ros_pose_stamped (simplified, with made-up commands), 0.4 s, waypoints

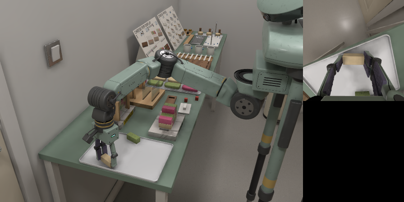R 679 312 35, 0 1 -100, 91 -41 0, 55. Base. Camera 287 972 694, 28 -83 -49, -95 -32 0
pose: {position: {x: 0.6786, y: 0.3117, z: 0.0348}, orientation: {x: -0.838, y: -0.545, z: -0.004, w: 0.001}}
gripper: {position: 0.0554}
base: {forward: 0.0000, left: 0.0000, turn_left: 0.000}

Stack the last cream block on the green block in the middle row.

pose: {position: {x: 0.6147, y: 0.1814, z: 0.0793}, orientation: {x: -0.783, y: -0.622, z: -0.001, w: 0.002}}
gripper: {position: 0.0535}
base: {forward: 0.0000, left: -0.0002, turn_left: 0.000}
